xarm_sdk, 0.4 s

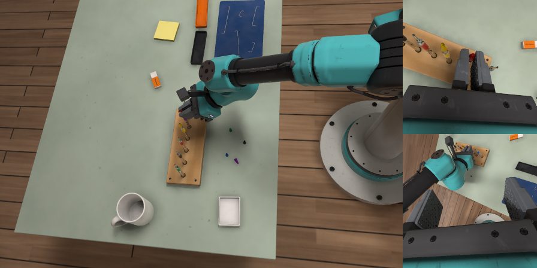R 588 -209 1261, 64 32 -70, 16 -94 -30, 94. L 800 -51 930, 79 -10 -60, -13 -99 0, 8. Camera 732 385 1783, 5 -39 -92, -96 25 -15
right.set_servo_cartesian([588.0, -208.7, 1261.1, -157.2, -40.5, -5.9])
right.set_gripper_position(850)
left.set_servo_cartesian([799.8, -51.4, 929.6, 179.6, -53.0, -6.9])
left.set_gripper_position(69)

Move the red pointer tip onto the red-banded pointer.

right.set_servo_cartesian([587.9, -208.8, 1261.1, -157.2, -40.5, -5.9])
left.set_servo_cartesian([799.5, -52.4, 943.5, 179.7, -53.2, -6.9])
left.set_gripper_position(0)
